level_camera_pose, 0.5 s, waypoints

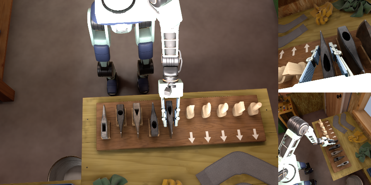R 133 1165 299, 4 65 -76, -100 -1 -5, 34. Base. Camera 1262, 0 94 35, 100 0 0
R533791325504565424400499495034 B500500500

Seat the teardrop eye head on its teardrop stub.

R535789325490563423402479495000
